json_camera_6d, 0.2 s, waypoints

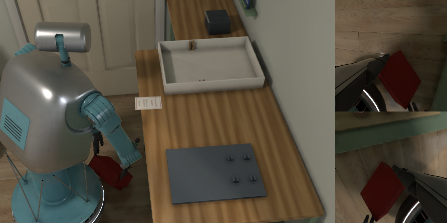R -282 267 2236, -60 -6 79, 18 96 21, 29, tips 56 104 75, 26 143 96, 4 153 102. L -344 222 2274, 63 78 2, 57 -45 -69, 31, tips 55 -104 74, 27 -145 95, 4 -154 102. Base. Camera 2049, 1 -68 -73
{"right": {"position": [-0.282, 0.267, 2.236], "rotation": [0.776, -0.273, 0.569, 0.183, 0.960, 0.211], "gripper": 0.029, "thumb": [0.056, 0.104, 0.075], "index": [0.026, 0.143, 0.096], "middle": [0.004, 0.153, 0.102]}, "left": {"position": [-0.344, 0.222, 2.274], "rotation": [0.531, -0.447, 0.720, 0.567, -0.445, -0.693], "gripper": 0.031, "thumb": [0.055, -0.104, 0.074], "index": [0.027, -0.145, 0.095], "middle": [0.004, -0.154, 0.102]}, "base": [0.000, 0.000, 0.000]}

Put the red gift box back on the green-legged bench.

{"right": {"position": [-0.289, 0.268, 2.234], "rotation": [0.776, -0.262, 0.573, 0.161, 0.962, 0.222], "gripper": 0.026, "thumb": [0.056, 0.104, 0.075], "index": [0.026, 0.144, 0.096], "middle": [0.002, 0.146, 0.109]}, "left": {"position": [-0.346, 0.227, 2.269], "rotation": [0.529, -0.440, 0.726, 0.561, -0.461, -0.688], "gripper": 0.025, "thumb": [0.055, -0.104, 0.075], "index": [0.027, -0.145, 0.096], "middle": [0.004, -0.143, 0.112]}, "base": [0.005, 0.000, 0.000]}
